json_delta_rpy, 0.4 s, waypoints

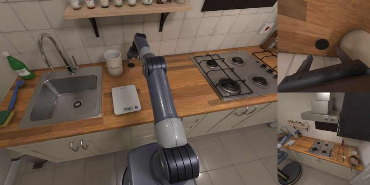R 819 56 75, 34 23 -91, -55 83 0, 80. Base. Head -10 52. Camera 17 141 675, 61 -11 -79, -17 -99 0

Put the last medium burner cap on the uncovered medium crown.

{"arm": {"position": {"x": 18.7, "y": 6.7, "z": -51.1}, "rotation": {"roll": 3.6, "pitch": -5.1, "yaw": 0.3}}, "base": {"forward": 0.0, "left": 0.1, "turn_left": 0.0}}
